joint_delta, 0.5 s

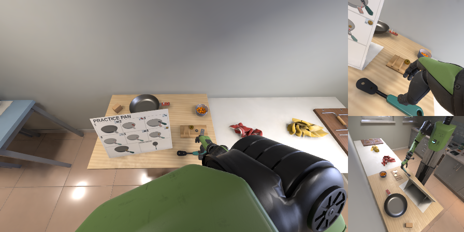R joints -45 26 124 -43 48, 252 -248 84, 5 18 -98, 94 -35 -2, 48, tips 15 15 124, 24 78 125, 7 79 125, -10 40 66. Torso joints 921. Base. Head -22 59. Camera 112 -27 801, 48 -20 -85, -38 -92 0

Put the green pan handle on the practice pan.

R485475429567477502t500499500i500501500m500500500r500500500 B500500500
